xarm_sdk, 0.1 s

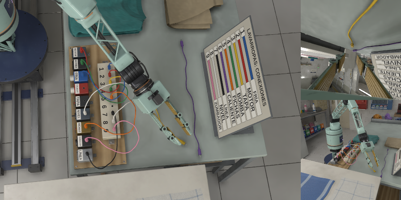R 880 -824 70, 54 -73 -42, 80 60 -1, 48. Base. Camera 644 -1233 1686, 7 33 -94, 99 -11 4
arm.set_servo_cartesian([880.3, -823.5, 70.4, -179.2, 65.2, 127.8])
arm.set_gripper_position(233)
base.move(0.0, 0.0, 0.0)

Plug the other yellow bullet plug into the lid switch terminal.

arm.set_servo_cartesian([880.3, -823.5, 51.4, -180.2, 65.0, 124.9])
arm.set_gripper_position(113)
base.move(0.0, -0.1, 0.0)
